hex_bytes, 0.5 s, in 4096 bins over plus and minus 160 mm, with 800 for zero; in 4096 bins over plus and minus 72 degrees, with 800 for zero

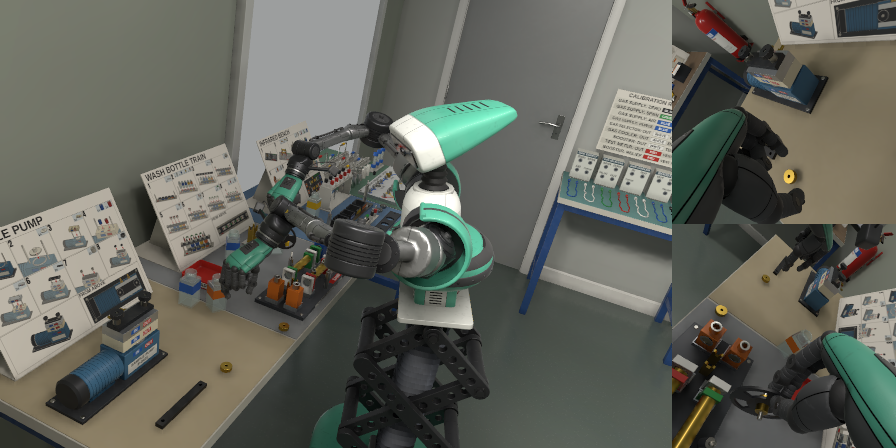R -34 686 1429, -1 100 1, -40 1 -92, 0, tips 14 39 124, 23 51 125, 6 53 125, -10 43 56, -22 42 51. L -110 728 1121, 5 100 -5, 83 -1 56, 24, tips 14 -20 124, 15 -74 126, 7 -44 74, -10 -40 66, -22 -39 60. Base. Camera 882, 7 42 91, 99 -17 0

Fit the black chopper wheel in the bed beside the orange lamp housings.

B62A61ADE800800800FFF8008008008008008008008008008008008008008008006AA4698EA81385F939C0F800800800800800800800800800800800800800800800800800800
